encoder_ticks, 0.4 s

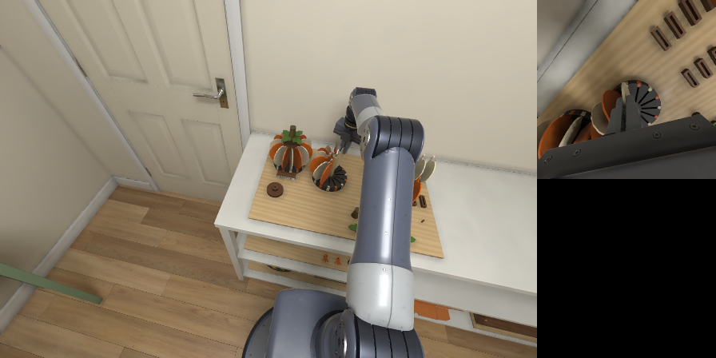R joints -2 70 34 0 77 -151, 712 22 948, 0 0 -100, -45 -89 0, 3. Torso joints 570. Base. Camera 16 170 1588, 60 14 -79, 22 -97 0
2027,2842,2430,2050,2919,328,3,570,0,0,2048

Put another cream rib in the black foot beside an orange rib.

2027,2847,2433,2049,2911,328,0,570,0,0,2048
